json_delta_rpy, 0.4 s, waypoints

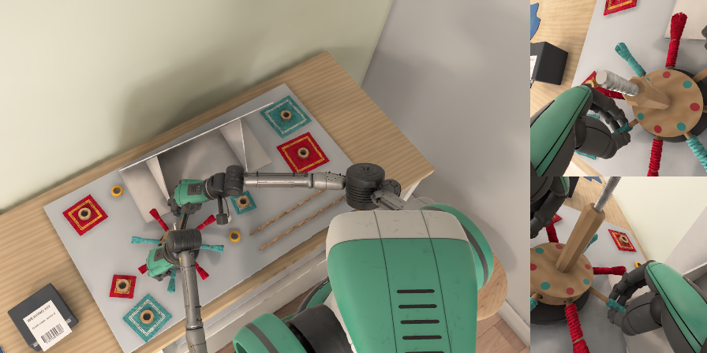R 546 107 858, 9 15 -98, 60 78 18, 8, tips 15 35 124, 23 59 125, 6 58 125, -10 43 56, -22 42 51. L 416 217 859, -25 -17 -95, -60 -74 29, 6, tips 16 -35 124, 22 -56 125, 5 -56 125, -10 -43 56, -22 -42 51. Base. Camera -45 374 2261, 35 -33 -88, -57 -82 8

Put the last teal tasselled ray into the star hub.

{"right": {"position": {"x": -5.2, "y": 3.7, "z": -0.5}, "grip": 0.00, "thumb": {"thumb_x": 1.8, "thumb_y": 13.0, "thumb_z": -4.0}, "index": {"index_x": -0.8, "index_y": -5.0, "index_z": -1.7}, "middle": {"middle_x": -0.4, "middle_y": -5.9, "middle_z": -2.8}, "ring": {"ring_x": -0.1, "ring_y": 0.2, "ring_z": 0.0}, "little": {"little_x": 0.7, "little_y": -0.8, "little_z": 0.5}}, "left": {"position": {"x": 1.2, "y": -0.1, "z": -0.2}, "rotation": {"roll": -0.3, "pitch": -0.3, "yaw": -0.2}, "grip": 0.00, "thumb": {"thumb_x": 6.6, "thumb_y": -37.0, "thumb_z": -19.0}, "index": {"index_x": -3.1, "index_y": 19.6, "index_z": -9.4}, "middle": {"middle_x": -0.4, "middle_y": 17.0, "middle_z": -10.0}, "ring": {"ring_x": -0.1, "ring_y": -0.2, "ring_z": -0.1}, "little": {"little_x": 0.4, "little_y": 0.0, "little_z": -0.2}}, "base": {"forward": -0.3, "left": 0.2, "turn_left": 0.0}}
